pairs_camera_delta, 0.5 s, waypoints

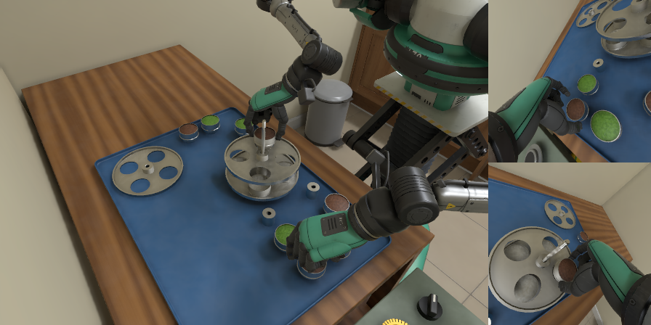R 49 -69 770, 1 71 70, -98 -14 16, 31, tips 15 15 124, 16 76 125, 6 45 62, -10 42 56, -22 42 51. L 127 170 588, 1 71 70, 100 3 -5, 42, tips 15 -8 124, 15 -86 126, 7 -44 74, -10 -40 66, -21 -39 59. Camera 1410, -1 -72 -69

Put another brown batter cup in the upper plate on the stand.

R: position x=+2 y=+4 z=+7 grip=+1 thumb thumb_x=+0 thumb_y=-1 thumb_z=+0 index index_x=+0 index_y=+1 index_z=+0 middle middle_x=+0 middle_y=+0 middle_z=+0 ring ring_x=+1 ring_y=-1 ring_z=+0 little little_x=+0 little_y=+0 little_z=+0 | L: position x=+0 y=+13 z=+12 rotation rx=+0.1 ry=-0.2 rz=-0.6 grip=-17 thumb thumb_x=+0 thumb_y=-10 thumb_z=+0 index index_x=+0 index_y=+13 index_z=+0 middle middle_x=+0 middle_y=+0 middle_z=+0 ring ring_x=+0 ring_y=+0 ring_z=+0 little little_x=+0 little_y=+1 little_z=+0
